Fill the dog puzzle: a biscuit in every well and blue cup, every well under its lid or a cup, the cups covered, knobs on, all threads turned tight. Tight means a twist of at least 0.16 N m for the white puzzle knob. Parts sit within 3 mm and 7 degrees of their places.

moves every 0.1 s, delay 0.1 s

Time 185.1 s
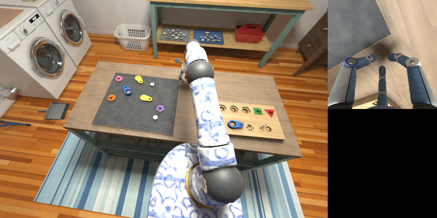C559 R538677415500600499593500537030t500477647i520512646m480511647e531589339

B500516500
B500522500
B500527499
B500532499
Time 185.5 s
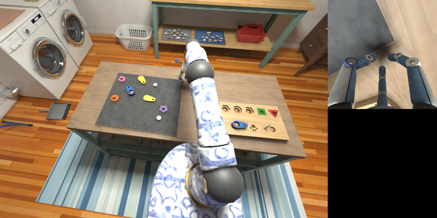C559 R538677415500600499593500537030t500477647i520512646m480511647e530589339

B500537500
B500541500
B500545499
B500548499
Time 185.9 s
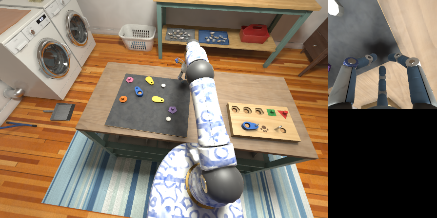C559 R538677415500600499593500537030t500477647i520512646m480511647e532589339

B500551500
B500553500
B500555499
B500556499
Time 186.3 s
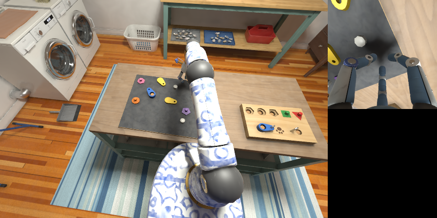C559 R538677415500600499593500537030t500477647i520512646m480511647e531589339

B500556499
B500556499
B500555500
B500554500
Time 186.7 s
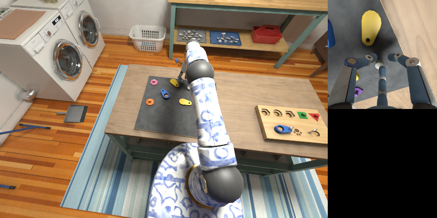C559 R538677415500600499593500537030t500477647i520512646m480511647e531589339

B500552499
B500549499
B500547500
B500543500
